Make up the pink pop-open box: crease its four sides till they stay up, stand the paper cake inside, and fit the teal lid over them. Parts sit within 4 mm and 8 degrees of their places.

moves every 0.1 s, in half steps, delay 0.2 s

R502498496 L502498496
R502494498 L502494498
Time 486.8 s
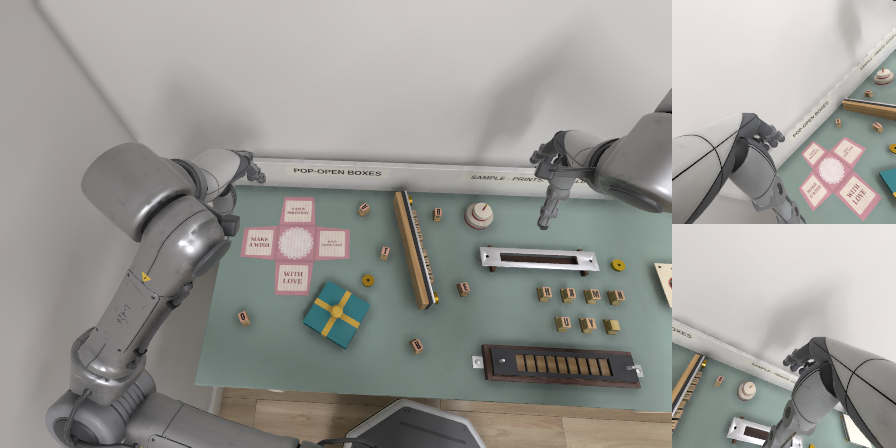C563 R582624331500600500527500596104t509490633i525612635m507613635r489613631e655593276 L462629325500600500473500404104t509510633i525388635m507387635r489387631e420642252

R502484498e496488502 L502482498e500484500
R502470496e498472502 L500468496e500470500
R502456496e498460502 L500454496e500458500
R502446496e494454502 L502446496e502450502
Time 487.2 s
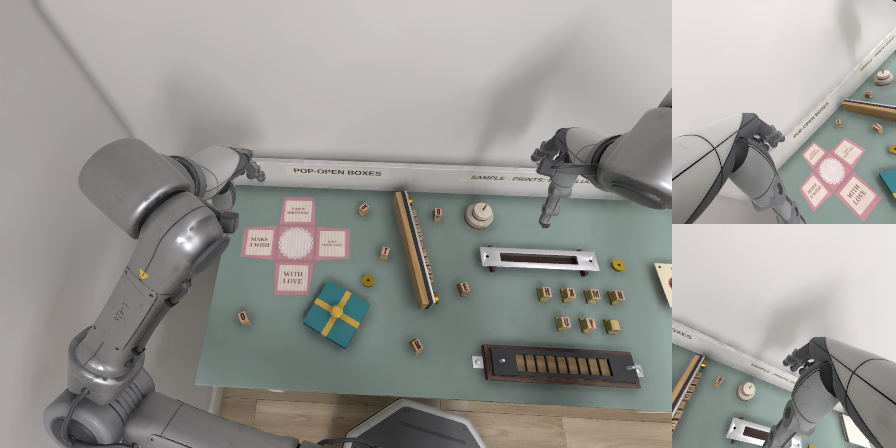C563 R582622331500600500527500596104t509490633i525612635m507613635r489613631e654592276 L462626325500600500473500404104t509510633i525388635m507387635r489387631e420640252

R500446498e494454502 L502446498e502448502
R500450498e496456502 L502448498e500450500
R502454496e498458502 L502454496e500454500
R502456496e498458502 L502456496e500458500
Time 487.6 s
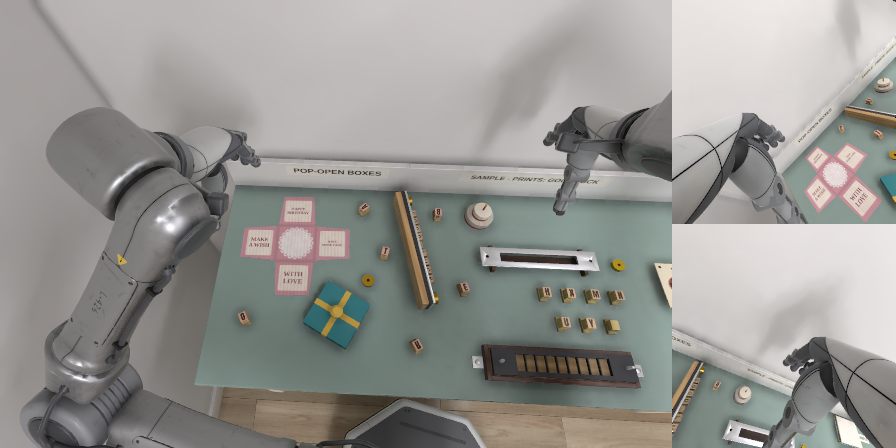C563 R582611331500600500527500596104t509490633i525612635m507613635r489613631e654583275 L462616325500600500473500404104t509510633i525388635m507387635r489387631e420631252

R502458496e498460502 L502458496e500460500
R502458496e498462502 L502458496e500460500
R502458496e498462502 L502458496e500460500
R502456498e496460502 L502456498e500458500
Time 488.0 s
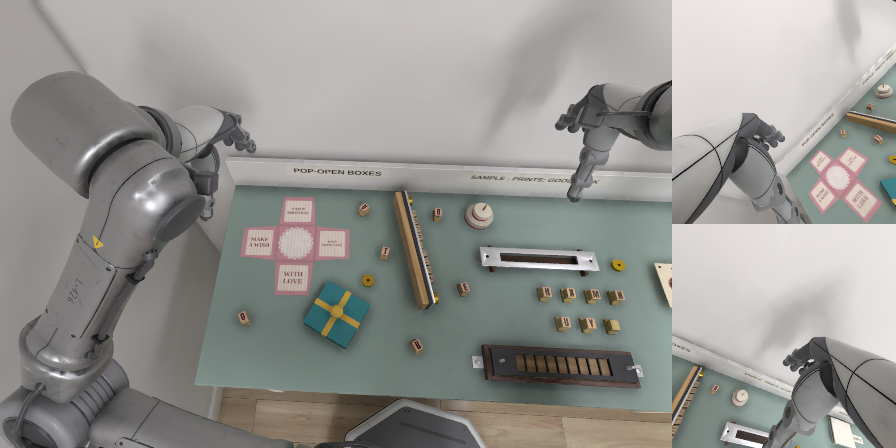C563 R582602331500600500527500596104t509490633i525612635m507613635r489613631e654574275 L462607325500600500473500404104t509510633i525388635m507387635r489387631e420621252

R502460498e496462504 L500458498e500458500
R500464496e498464504 L500462496e500462498
R500472496e500468506 L502472496e498472498
L502484496
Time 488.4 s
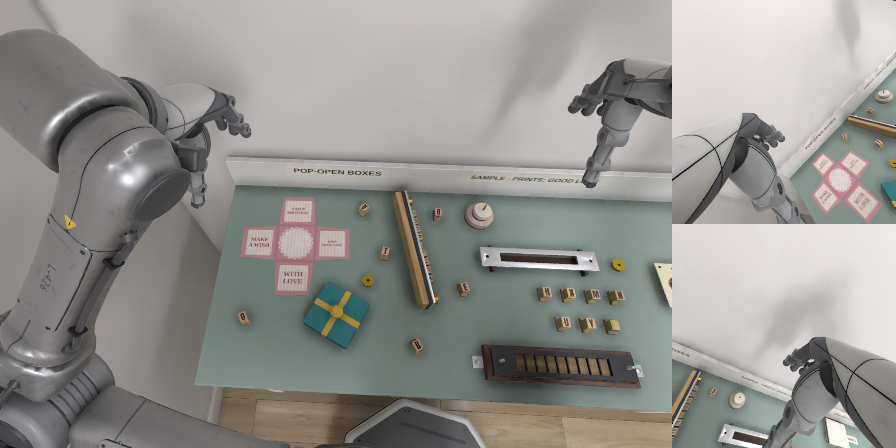C563 R582594331500600500527500596104t509490633i525612635m507613635r489613631e654565275 L462599325500600500473500404104t509510633i525388635m507387635r489387631e420613252

hold
hold
L502496498
hold
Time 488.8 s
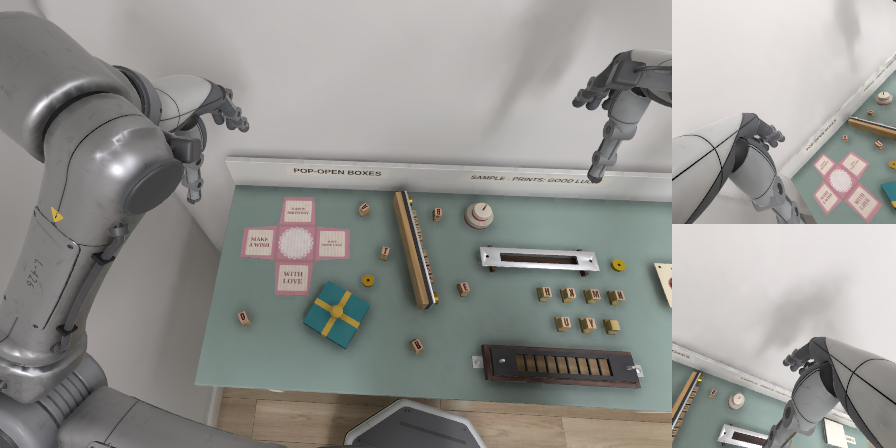C563 R582592331500600500527500596104t509490633i525612635m507613635r489613631e655561276 L462596325500600500473500404104t509510633i525388635m507387635r489387631e420609252

hold
Lt501489503i500494498m500497500
Lt506461505i502481491m500485498r499493498
Lt513425495i503466479m499471492r497481493
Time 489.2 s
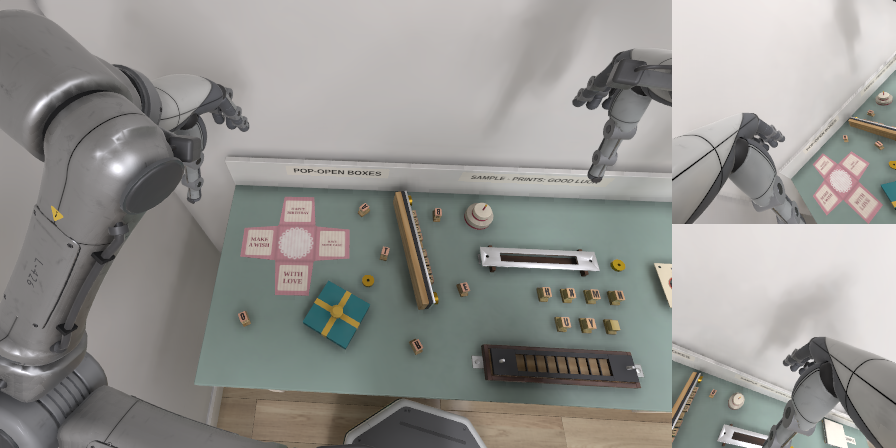C563 R582592331500600500527500596104t509490633i525612635m507613635r489613631e655561276 L462596325500600500473500404104t509510633i525388635m507387635r489387631e420609252

Lt519403470i503467476m498460483r494465481
Lt516422463i503474477m498464479r494468480
Lr496483488
Li501495494r498494494
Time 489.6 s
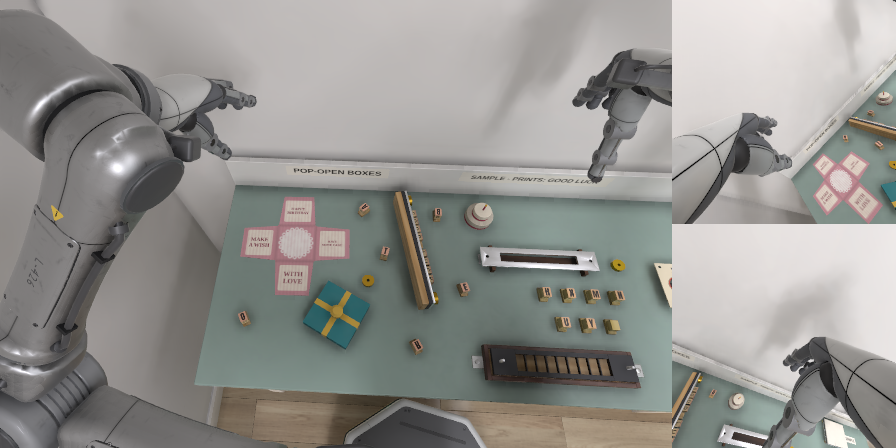C563 R582592331500600500527500596104t509490633i525612635m507613635r489613631e655561276 L462596325500600500473500404055t524423624i528354614m505350624r484359619e420609252

Lt500499498i497509509m500503503r499499499
Lt498511502i490538527m499539521r500520512
Lt495529498i489571529m500593511r503569518
Lt493548487i493579517m502604472r507601484
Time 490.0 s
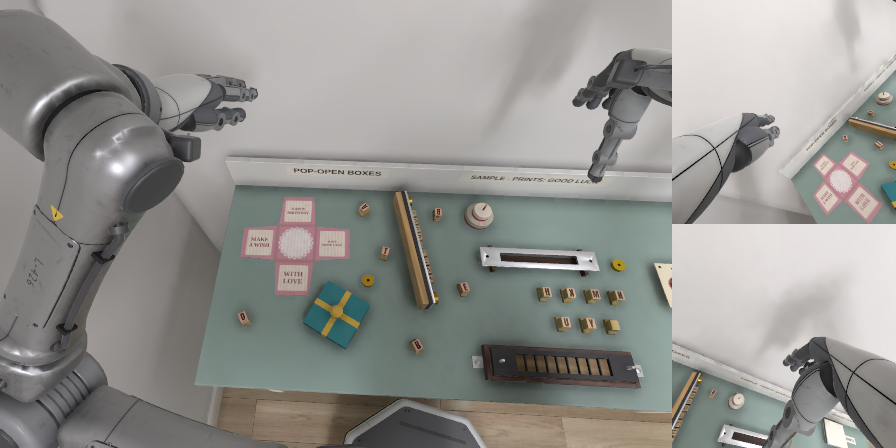C563 R582592331500600500527500596104t509490633i525612635m507613635r489613631e655561276 L462596325500600500473500404034t530397602i527354614m505339616r481348610e420609252

Lt495540483i499562502m503572450r507582449
Lt498522482i502535497r505538446
Lt500507491i501515497
Lt500502496i501507498m500501493r500500492
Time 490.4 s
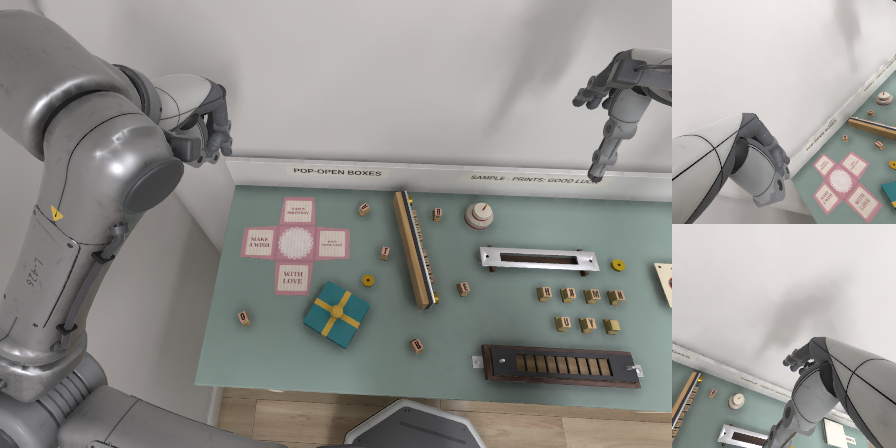C563 R582592331500600500527500596104t509490633i525612635m507613635r489613631e655561276 L462596325500600500473500404000t523443598i517431638m506448599r488450601e420609252

Lt500502498i500502499m500500495
Rt501511503i500507497m500503500 Lt500502499i500503499
Rt506539505i502519491m500515498r499507498 Lt500501498
Rt513575495i503533480m499529492r497519493
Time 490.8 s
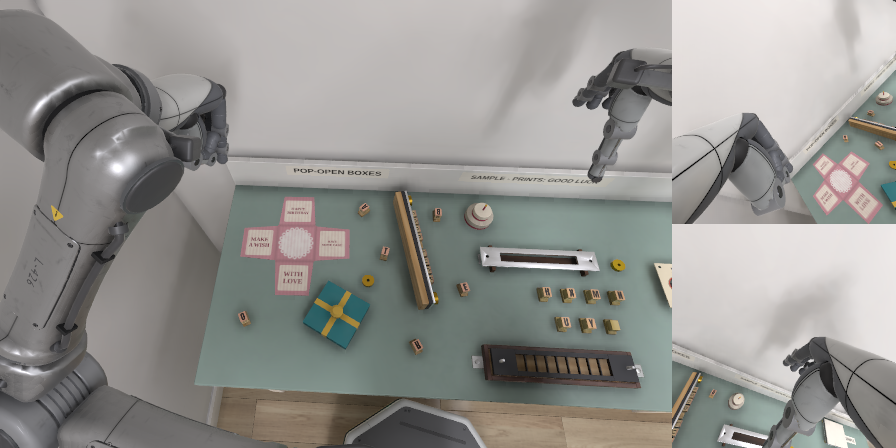C563 R582592331500600500527500596104t509490633i525612635m507613635r489613631e655561276 L462596325500600500473500404000t522452589i518448635m507453581r489456572e420609252

Rt519597470i503530478m498539483r494535481 Li500499500
Rt516578463i502524479m498536479r494532480 Lt500500499
Rm499522484r496517488
Ri501507492m500509491r498506494 Li500498501
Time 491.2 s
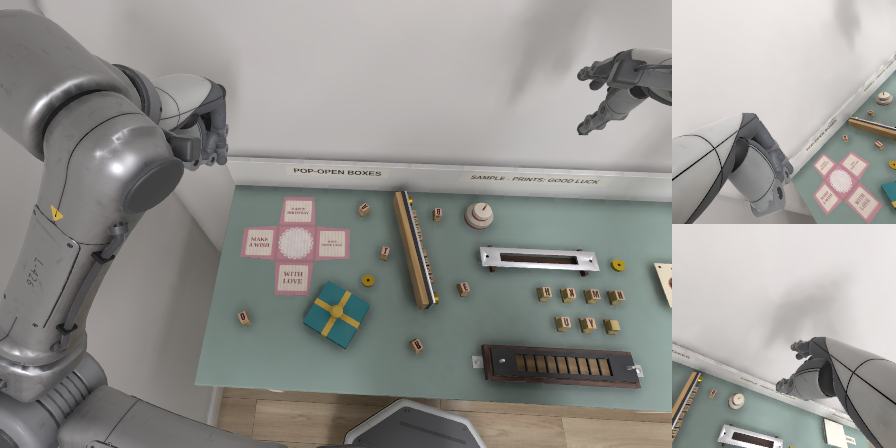C563 R582592331500600500527500596066t520561631i528643617m506642628r486633624e655561276 L462596325500600500473500404000t522452587i519449634m507453580r489456572e420609252

Rt501502497i497492508m500497503r499501499 Li500498501
Rt498488501i490461527m499456523r500481512
Rt495470498i489427532m500404510r504431518
Rt493451487i494415519m502395469r507398484
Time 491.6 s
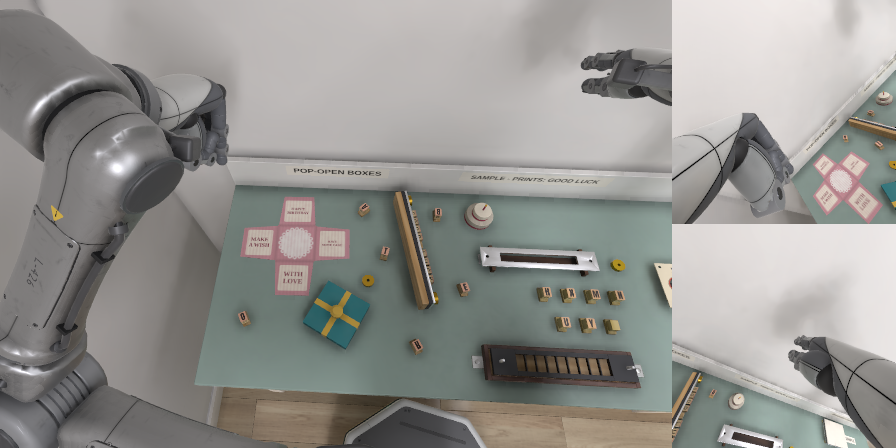C563 R582592331500600500527500596035t530604602i527649611m505661615r481652610e655561276 L462596325500600500473500404000t522453587i519449634m507453580r489456572e420609252

Rt494458486i499436503m503431446r507417449
Rt498476485i502466497m502477459r504461450
Ri501489498
Rt500498498i500496499m500500496r500499493
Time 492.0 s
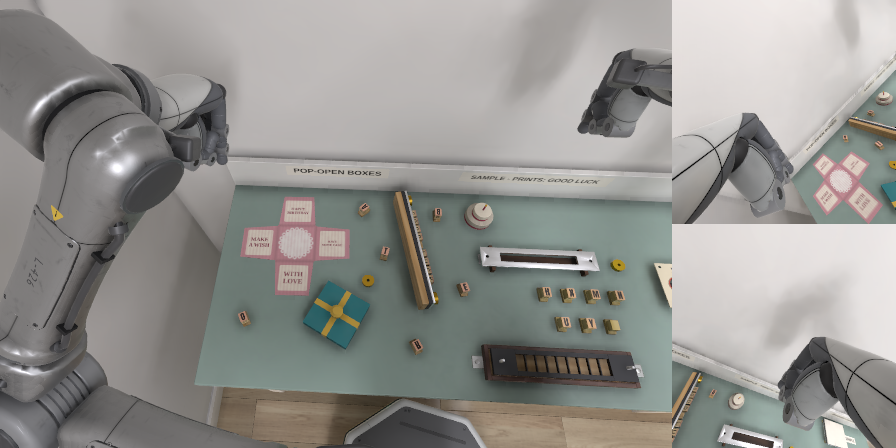C563 R582592331500600500527500596000t523555592i517562637m506548589r489544588e655561276 L462596325500600500473500404000t522453587i519449634m507453580r489456572e420609252

Rt500498499i500495499m500500498r500501494 L504498496
R504504494502508502500t500498499i500496499 L518506499502508498500
R505512490502516504500 L536518504502516496500
R505524488500522506500t500499498i500499500e496498500 L556532509502522494500
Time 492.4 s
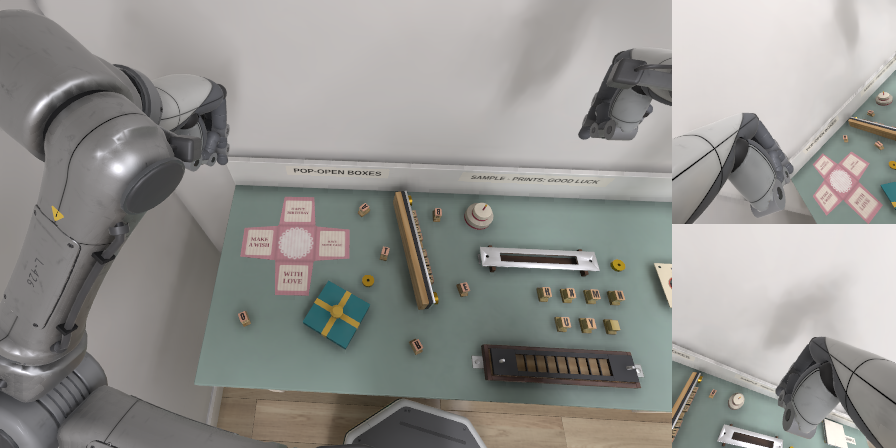C563 R582592331500600500527500596000t523549589i518553635m507547581r489543573e655561276 L462596325500600500473500404000t522453587i519449634m507453580r489456572e420609252

R503532488500526508500e494490496 L573542514502526492500
R505534486502530508500e494492498 L583548514503528490500
R505534484502530508500t500500499e494494498 L585548514503528488500
R505534482500528508500e492490496 L585548514505528490500
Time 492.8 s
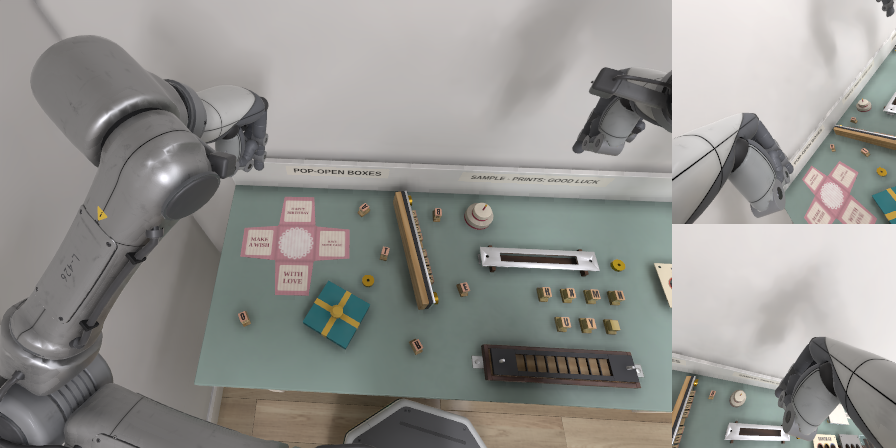C563 R582597329495600501543501590000t522548587i519551634m506547580r489544571e655560275 L475604328504600501457502410000t522453587i519449634m507453580r489456572e420611253

R503536482500528508500e492494500 L585550514505528490500
R503536484500530508500e490494501 L587550515503528488500
R503536486500530508500e488492499 L587550517503528488500
R505534486500528508500e490496501 L585548516505528488500
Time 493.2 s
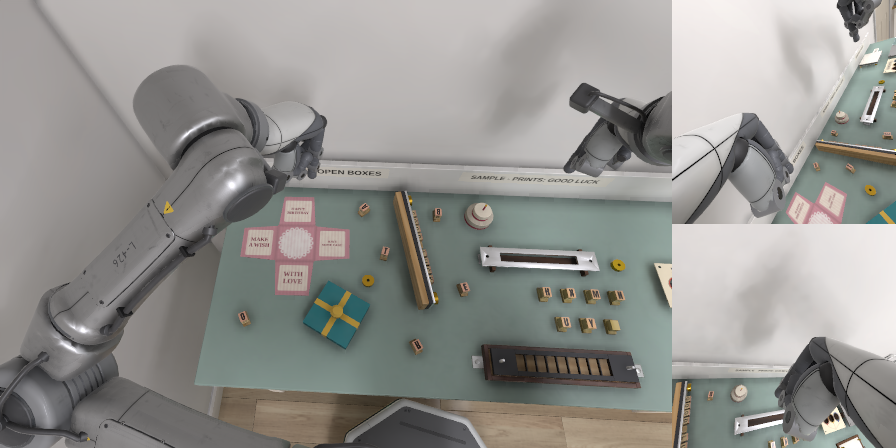C563 R582605326490599503561504579000t523548587i519551634m506547580r489544571e654558274 L493615332511599501440507420000t522453587i519449634m507453580r489456572e421612255

R505534484502528508500 L585548514505528488500
R505536482500528508500 L585548514505528488500e518496543
R503536484500528508500 L585548516505528490500e523530559
R503536486500530508500e490508507 L585548518505528490500
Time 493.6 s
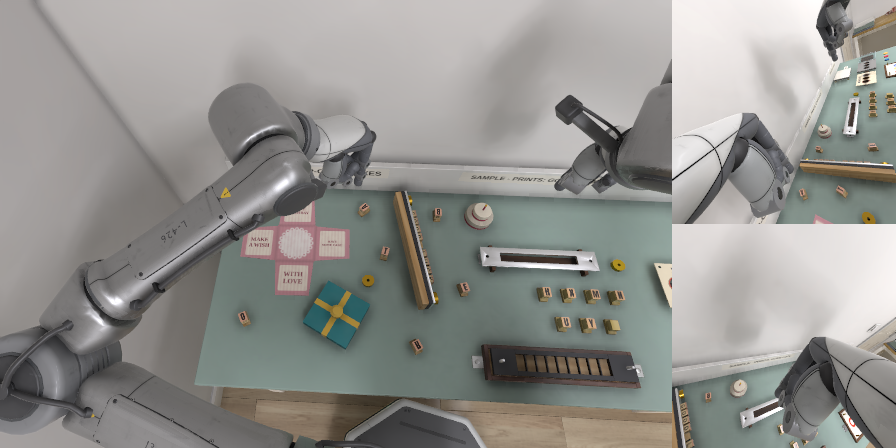C563 R583612324485599506574507567000t523548587i519551634m506547580r489544571e652557275 L508624335517599499428512432000t522453587i519449634m507453580r489456572e423607260

R503536486500530508500e486494501 L585550518503528488500
R503534484500528508500e488496503 L587548517503528488500
R503536482500528508500 L587550515505528490500
R505536482500528508500 L587550517505528490500
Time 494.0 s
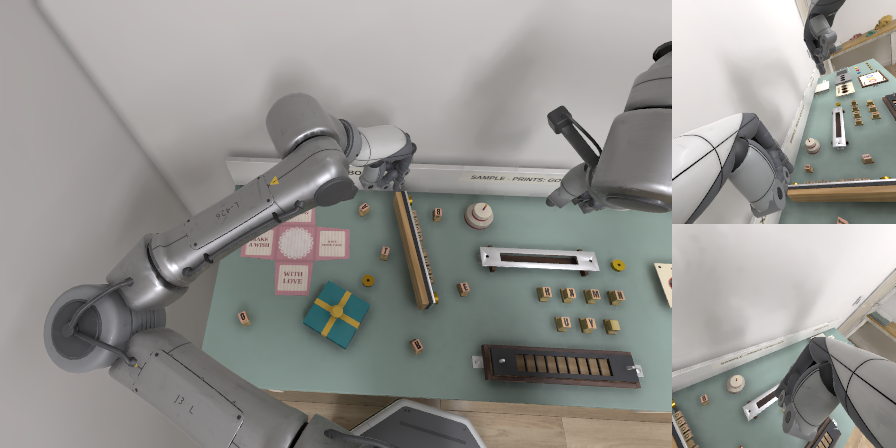C563 R583620322481598509586512549000t523548587i519551634m506547580r489544571e651558276 L526634339523597497417518448000t522453587i519449634m507453580r489456572e429616274

R505536484500528508500 L587550519505528490500
R505536484502530508500 L587548519503528490500
R503536484502530508500 L585548516503526490500
R503536482500528508500 L585548516505526490500
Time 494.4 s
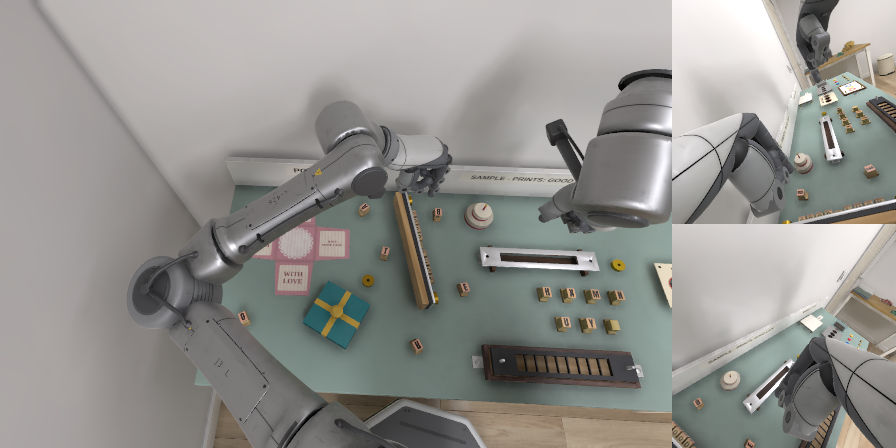C563 R583629319477596514594518528000t523548587i519551634m506547580r489544571e650561278 L546647344529595493408526469000t522453587i519449634m507453580r489456572e441632289

R503534484500528508500 L583548516504526492500
R503530486500526508500 L569540512504524492500
R503522490500522506500 L552528509502520492500
R500510492500512504500 L528512503502512496500
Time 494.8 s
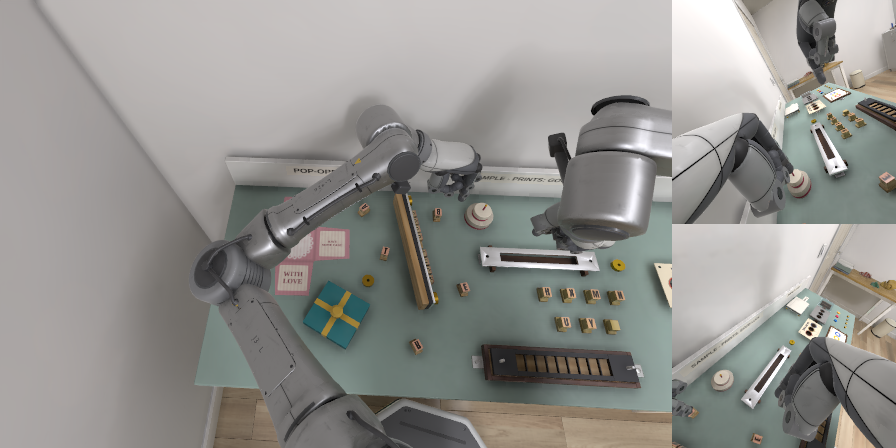C563 R583636316476595520597523508000t523548587i519551634m506547580r489544571e649566280 L564657347533594488406532488000t522453587i519449634m507453580r489456572e457644299

L510502499
R500498496500500500500
R502498496
hold
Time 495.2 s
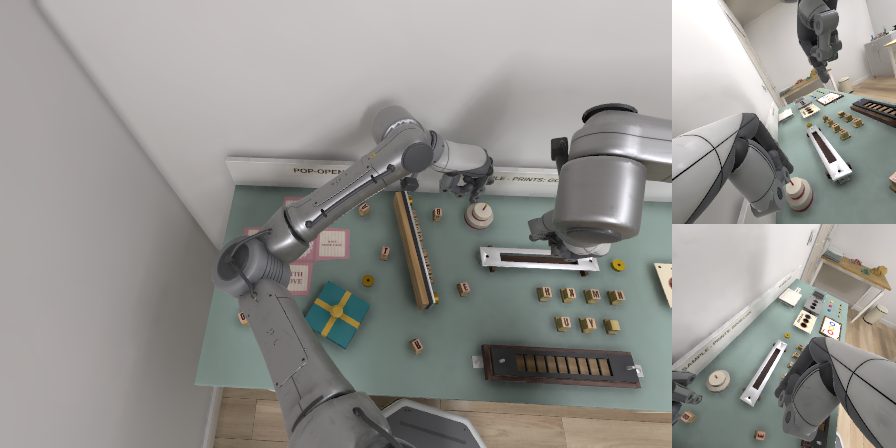C563 R583639316475594522597526500000t523548587i519551634m506547580r489544571e649568281 L569660348535593486406534495000t522453587i519449634m507453580r489456572e464648303

hold
hold
R504496496
L502496496
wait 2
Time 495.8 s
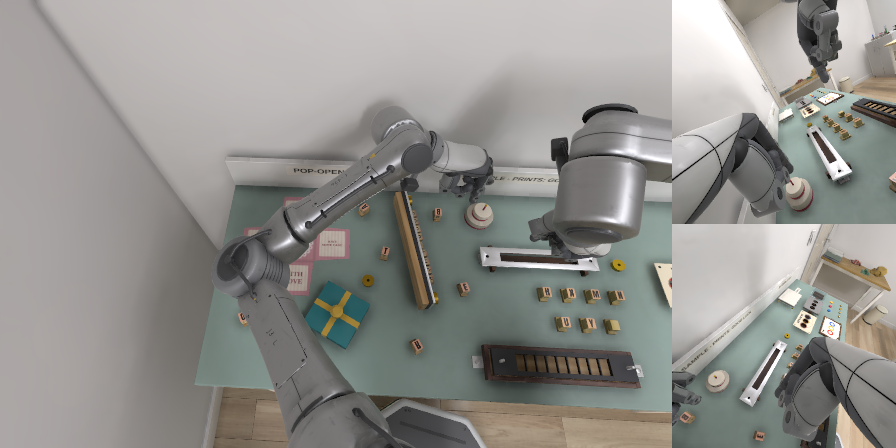C563 R584639315475594522597525500000t523548587i519551634m506547580r489544571e649568281 L569660348535593487406534495000t522453587i519449634m507453580r489456572e464648303

hold
B500501503
B498503512
B495506526
B492509542
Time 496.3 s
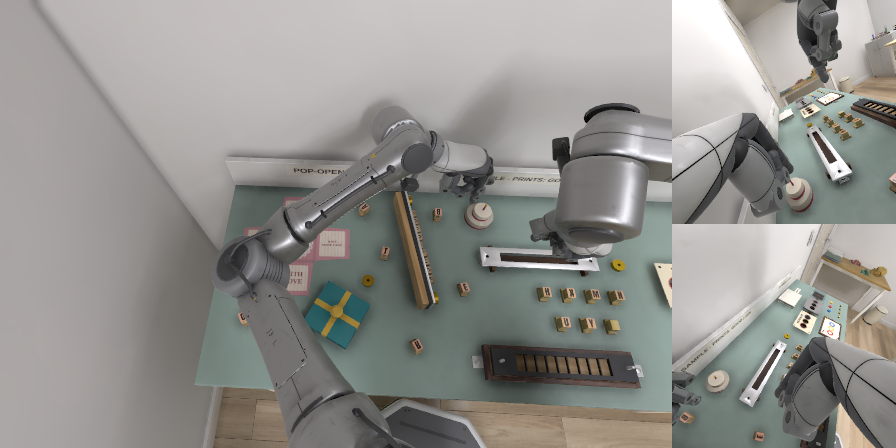C563 R584638315475594522597525501000t523548587i519551634m506547580r489544571e649568281 L569660348535593487406534495000t522453587i519449634m507453580r489456572e464648303

L494496496500500498500 B490512555
B488514564
B487516571
B486516575
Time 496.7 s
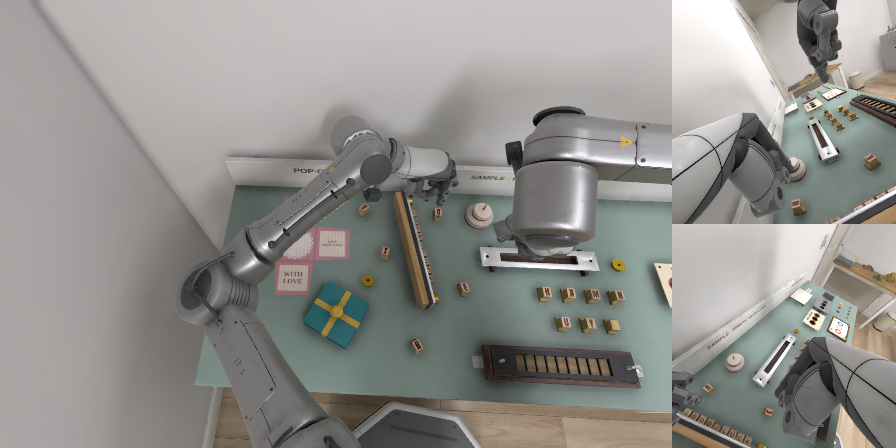C563 R566638315473594519596526511000t523548587i519551634m506547580r489544571e635567288 L547660346536593490407534485000t522453587i519449634m507453580r489456572e448648289

B486516575
L504498496 B487515572
B488514565
B490512556
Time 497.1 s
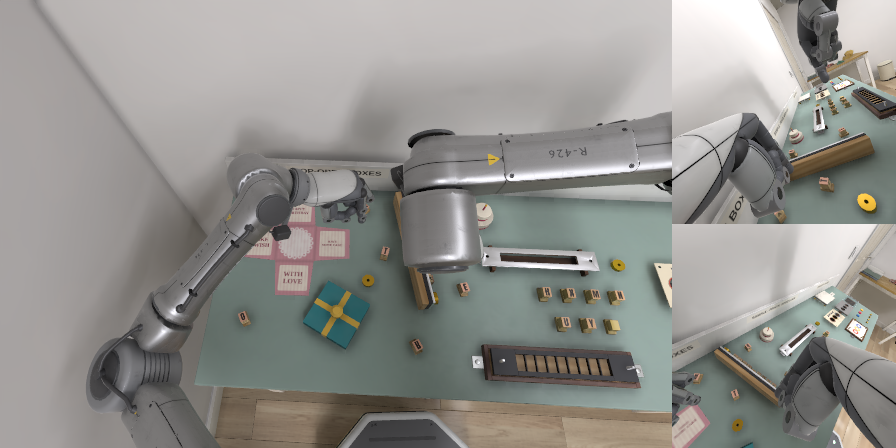C563 R531639308470594512592525531000t523548587i519551634m506547580r489544571e605567297 L507660335538593498413535465000t522453587i519449634m507453580r489456572e422648258

B492510544
B495507530
B497503514
hold
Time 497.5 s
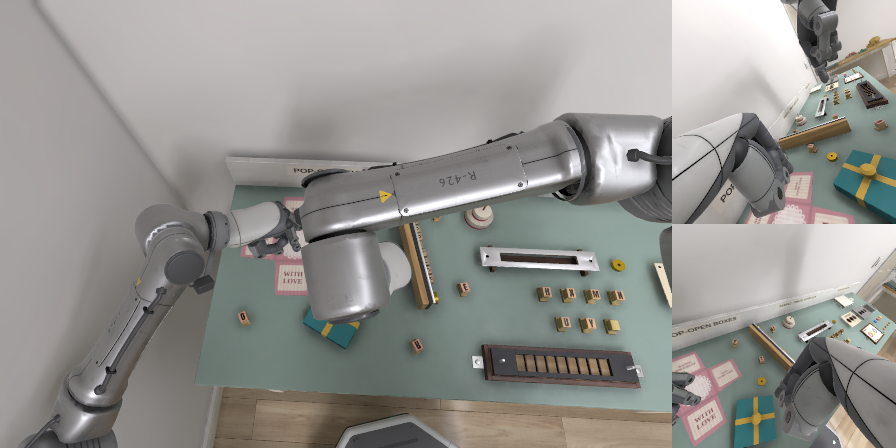C563 R506638298468595507585525546000t523548587i519551634m506547580r489544571e581568299 L478660320538593505420535451000t522453587i519449634m507453580r489456572e407648231

hold
hold
hold
hold
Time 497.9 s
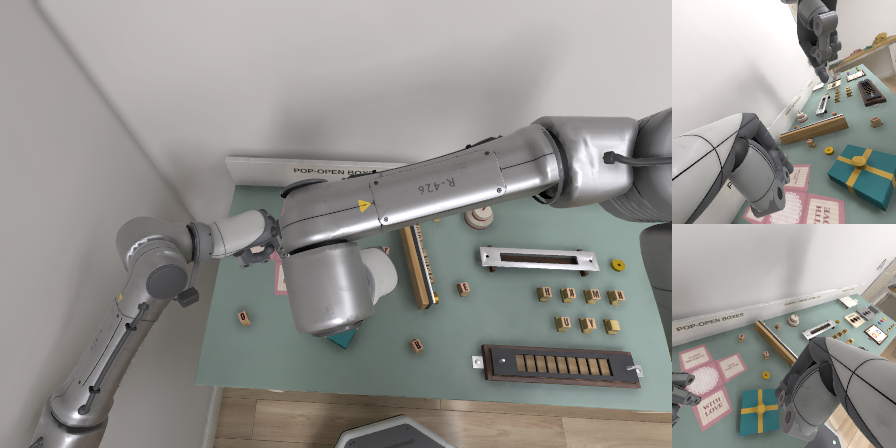C563 R504638297468594507584525548000t523548587i519551634m506547580r489544571e578568299 L474660318537593505421535449000t522453587i519449634m507453580r489456572e405648226

hold
hold
R498506500500508502500 L500502504
R488514501498518504500 L493506512
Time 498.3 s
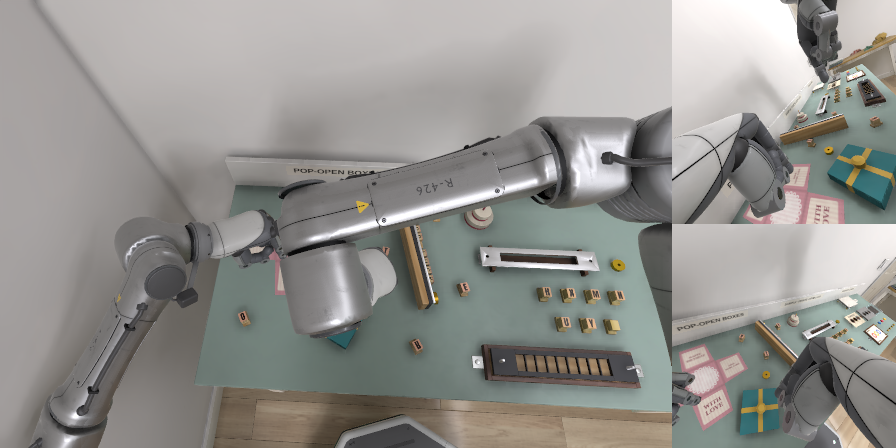C563 R503638296468594507584525548000t523548587i519551634m506547580r489544571e577568299 L474660317537593506421535449000t522453587i519449634m507453580r489456572e405648226

R476524503496524506500 L487510519
R470530502496526508500 L483514525500502500500
R468532504498528508500 L483516527
R470532504498530508500 L483516527
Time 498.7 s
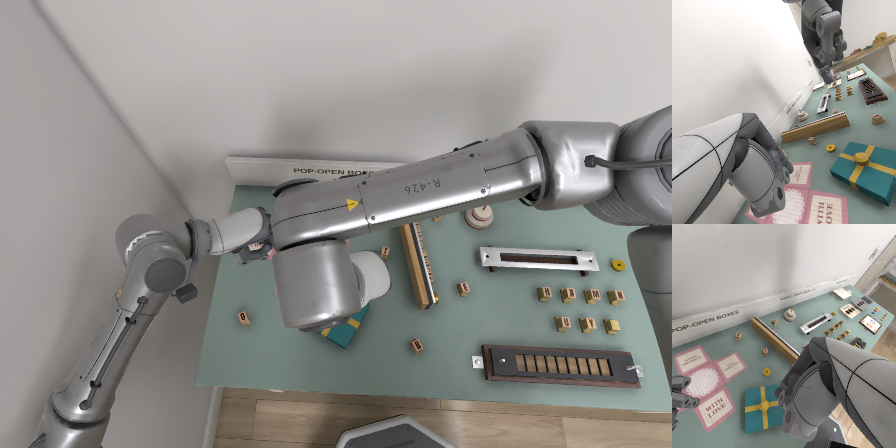C563 R500641297467594509588528539000t523548587i519551634m506547580r489544571e574570299 L472661320537593505421535450000t522453587i519449634m507453580r489456572e406649228

R470532504498530508500 L483516525
R470530504498528508500 L483516525
R468532504496528508500 L483516525502502500500
R468534502496528508500 L483516527
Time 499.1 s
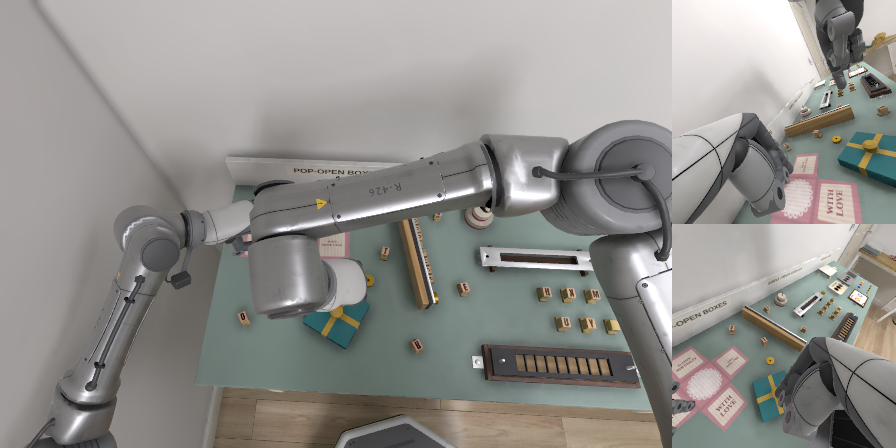C563 R493648299464592514593533519000t523548587i519551634m506547580r489544571e567577300 L468665326538592505421535450000t522453587i519449634m507453580r489456572e408649231

R468532504498528508500 L483516527
R470532504498528508500 L483518525
R470532502497530510500 L483520523
R470534502497530510500 L485522523500502500500
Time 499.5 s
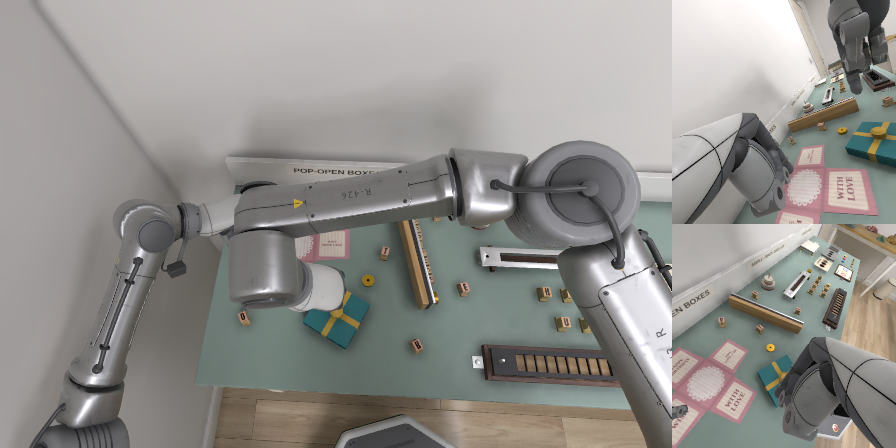C563 R486655300463591518593537501000t523548587i519551634m506547580r489544571e560583299 L464669331538592505420536451000t522453587i519449634m507453580r489456572e411650235

R472534505498528508500 L487524521
R472534505496528508500 L489528517
R472536505496528508500 L493532512
R474538503498528508500 L496534506502500502500
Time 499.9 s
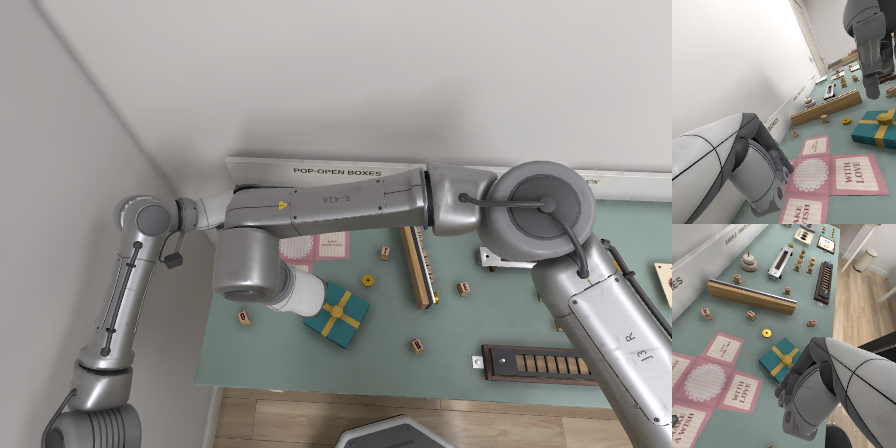C563 R479663301463589525588542478000t523548587i519551634m506547580r489544571e554591298 L460674337539592504420536452000t522453587i519449634m507453580r489456572e415650240

R478540501498528508500 L500536502502502502500
R484542501497530510500 L502536500
R488544501497530510500 L502530500
R492546502498528508500 L502522498
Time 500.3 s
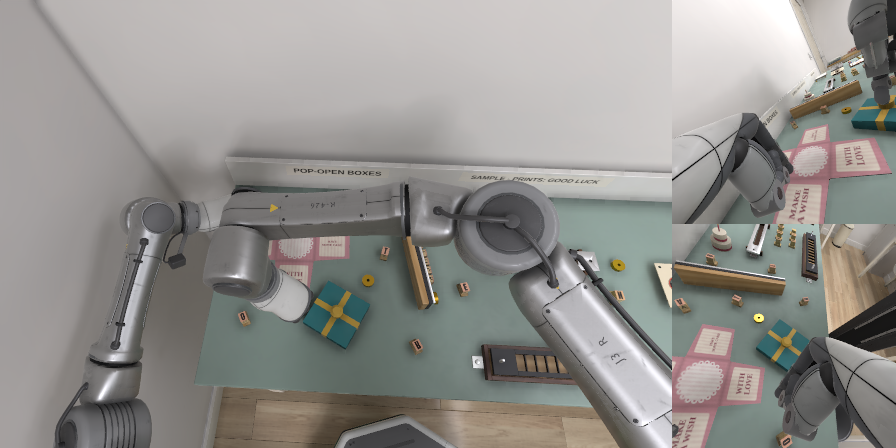C563 R473670303464589530580545461000t523548587i519551634m506547580r489544571e550598297 L458681339538592505420536453000t522453587i519449634m507453580r489456572e417653241

R496546498496528508500 L502520498
R500544496496528508500 L502520498
R502536496498526508500 L504520498
R502526498498520506500 L504516498
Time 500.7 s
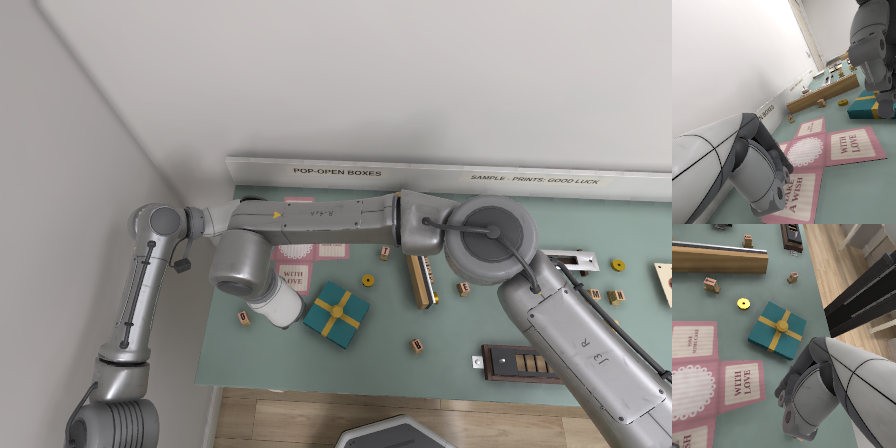C563 R470681303467587536566549442000t523548587i519551634m506547580r489544571e549606297 L458688339538592505419536453000t522453587i519449634m507453580r489456572e419655241

R502512498500512504500 L502510498
R502502498500504502500
hold
hold
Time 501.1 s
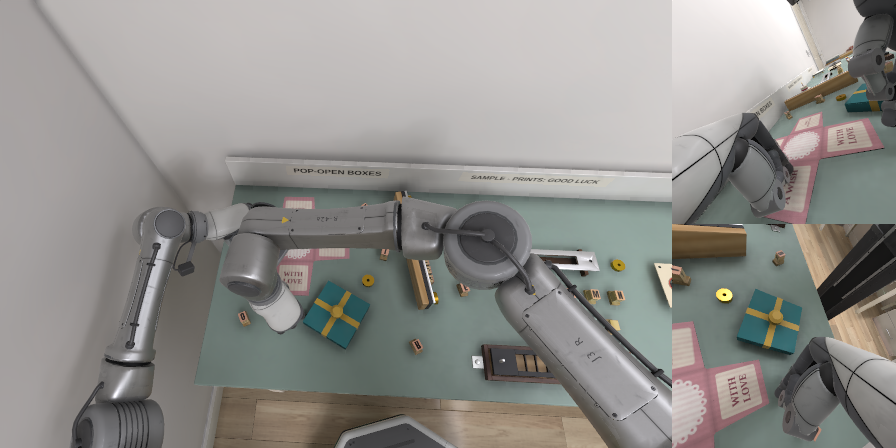C563 R470687303469587539555550433000t523548587i519551634m506547580r489544571e550611298 L458691339538592505419536453000t522453587i519449634m507453580r489456572e420657241

hold
L502496498
L502496496
R502496496
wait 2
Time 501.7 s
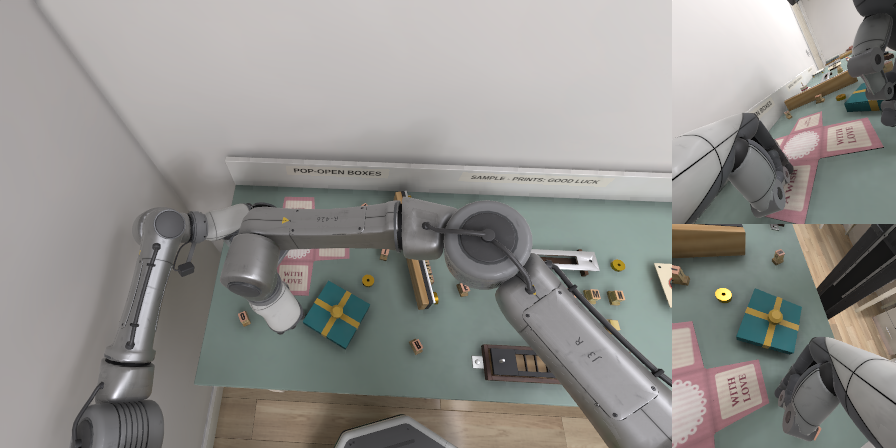C563 R470687303469587539554550432000t523548587i519551634m506547580r489544571e550611298 L458692339538592505419536453000t522453587i519449634m507453580r489456572e419657241

hold
R504514506 L504502498
R503530510 L502506498
R503528510 L502506498
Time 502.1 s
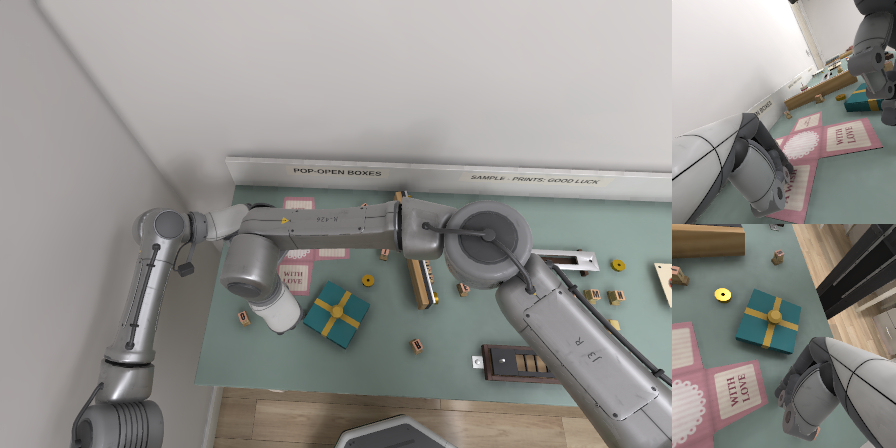C563 R470687303469587539554550432000t523548587i519551634m506547580r489544571e550611298 L458692339538592505419536453000t522453587i519449634m507453580r489456572e419657241

R504514508 Li499500500
R504502508
R504496508
R502492508i500502501
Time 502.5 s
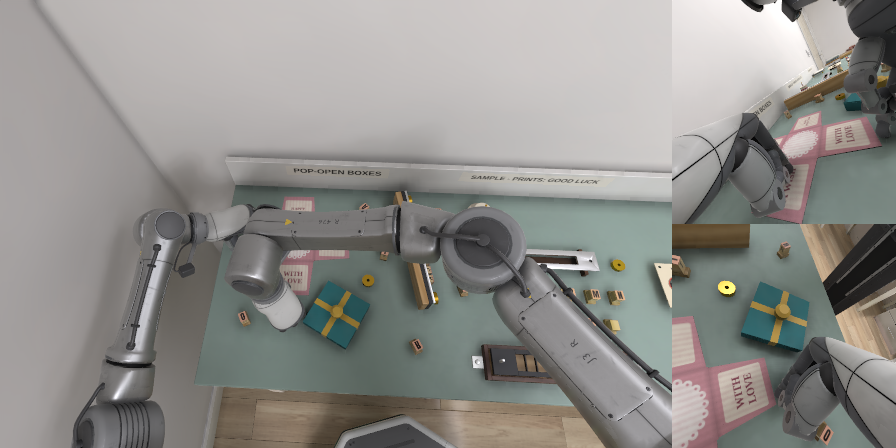C563 R470692305469587539554550432000t523548587i519550634m506547580r489544571e550614298 L458692339538592505419536453000t522453587i519448635m507453580r489456572e420657241

R502488506
R502496498
R502506492
R502508496
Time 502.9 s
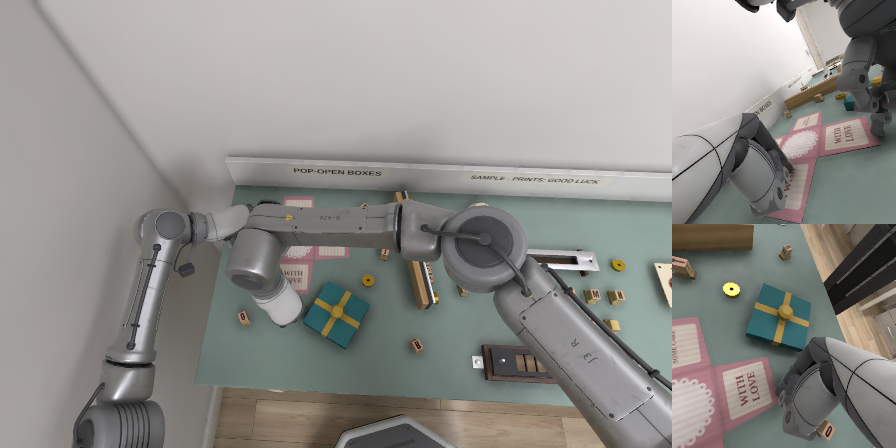C563 R470691307469587539554550432000t523548587i519553635m506547580r489544571e550614298 L458692339538592505419536453000t522453587i518448635m507453580r489456572e420657241

R502500506
R503494510i499500500
R503488510
R501480510i500499500
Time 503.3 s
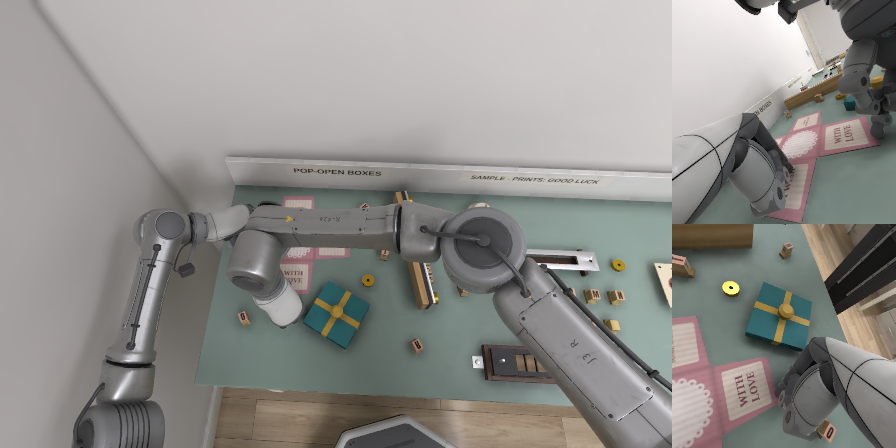C563 R470692307469587539554550432000t523548587i519552635m506547580r489544571e550614298 L458692339538592505419536453000t522453587i518448635m507453580r489456572e420657241

R501470510
R503460512i500497499
R503456516 Li500502499
R503454524
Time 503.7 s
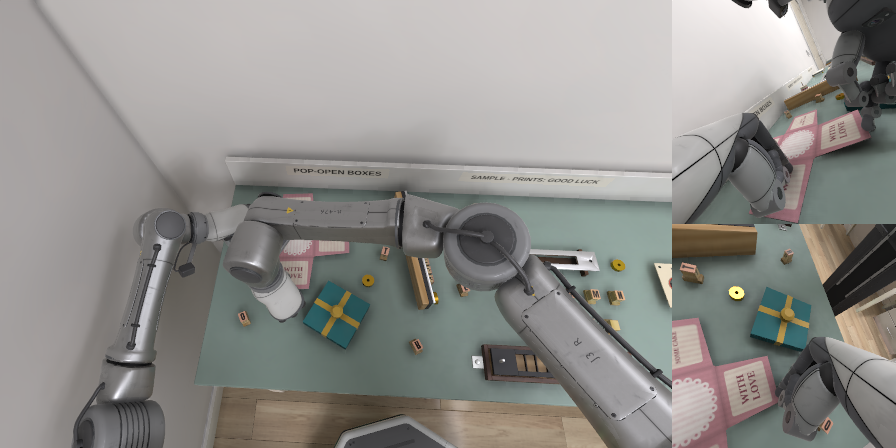C563 R470687309469587539554550432000t523548587i518553635m506547580r489544571e550612298 L458692339538592505419536453000t522453587i518447635m507453580r489456572e420657241

R503460522
R508488494 L502500498i500503499
R514522463 L502496496i501505498
R529550451 L502496496
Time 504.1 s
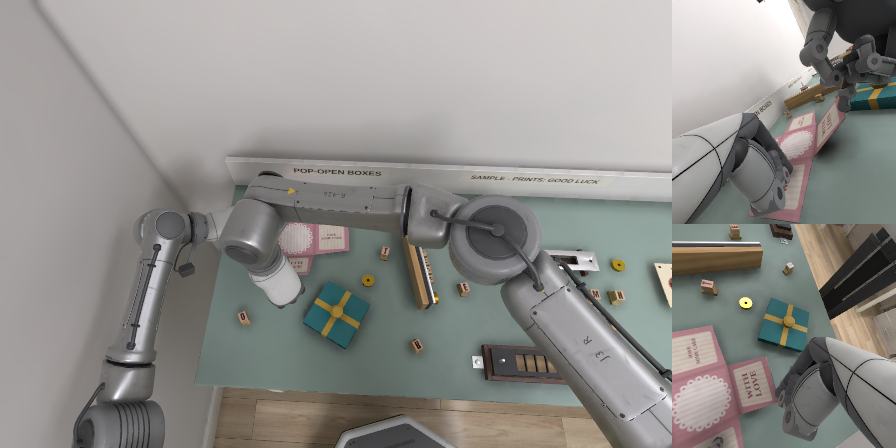C563 R470680313469587539554550432000t523548587i519551634m506547580r489544571e551607299 L458692339538592505419536453000t522453587i518447635m507453580r489456572e420657241

R540562458i500501500
R531544476 Li500500501
R515516491
L502496498
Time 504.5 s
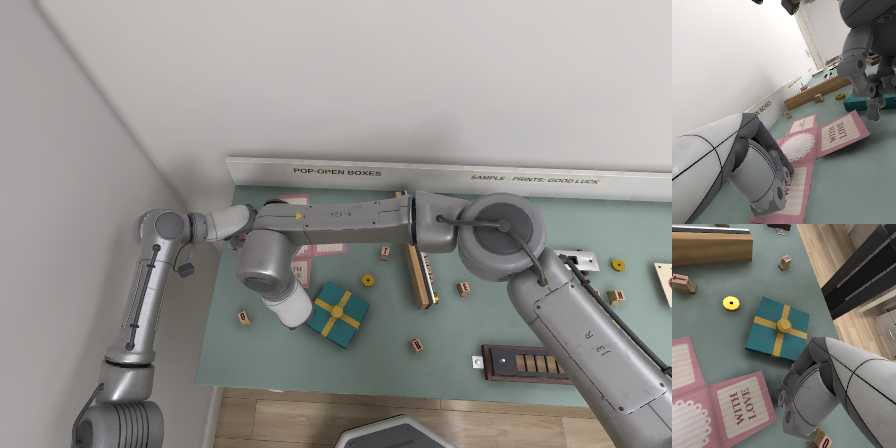C563 R476690305469586539554550433000t523548587i519550634m506547580r489544571e555610301 L458692339538592505419536453000t522453587i519452633m507453580r489456572e419657241

Ri500502501 Li500498501
hold
Li499498501
R506500506500508500500 L502498498500496500500
